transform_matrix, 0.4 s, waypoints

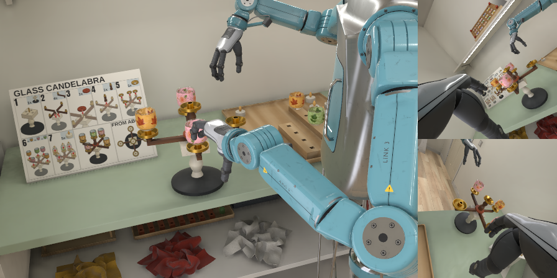R 419 -412 268, 2 0 -100, 59 81 1, 70, tips 16 4 124, 24 89 126, 6 89 125. L 389 107 254, 38 -42 -83, -55 61 -56, 96, tips 15 12 123, 21 -106 124, 4 -106 125. Base. Camera 195 1049 763, 18 -88 -44, -98 -17 -8
right matrix: -0.811 0.585 0.019 0.419 0.585 0.811 -0.005 -0.412 -0.018 0.007 -1.000 0.268; gripper: 0.070; thumb: 0.016 0.004 0.124; index: 0.024 0.089 0.126; middle: 0.006 0.089 0.125
left matrix: -0.742 -0.554 0.377 0.389 -0.670 0.612 -0.420 0.107 0.002 -0.564 -0.826 0.254; gripper: 0.096; thumb: 0.015 0.012 0.123; index: 0.021 -0.106 0.124; middle: 0.004 -0.106 0.125
base: 0.000 0.000 0.000

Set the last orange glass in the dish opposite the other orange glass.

right matrix: -0.574 0.819 0.005 0.325 0.819 0.574 -0.003 -0.518 -0.005 0.002 -1.000 0.221
left matrix: -0.742 -0.554 0.378 0.389 -0.671 0.612 -0.419 0.107 0.001 -0.564 -0.826 0.254
